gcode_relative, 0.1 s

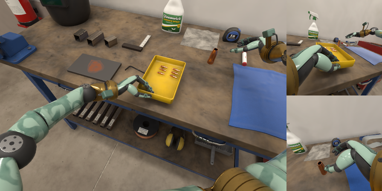R 446 -550 1015, 75 34 -57, 41 -91 0, 46, tips 13 10 105, 18 68 105, 4 69 105. L 414 -180 954, -55 -69 -47, -71 68 -18, 0, tips 13 -30 104, 17 -43 105, 3 -42 104. Camera 125 -35 1361, 56 -23 -79, -39 -92 0

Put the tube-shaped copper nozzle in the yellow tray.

T1 G91 G1 X1.3 Y0.5 Z-1.6 A0.0 B0.0 C0.0 S46.6
T2 G91 G1 X0.3 Y0.2 Z-0.1 A0.0 B0.0 C0.0 S0.0
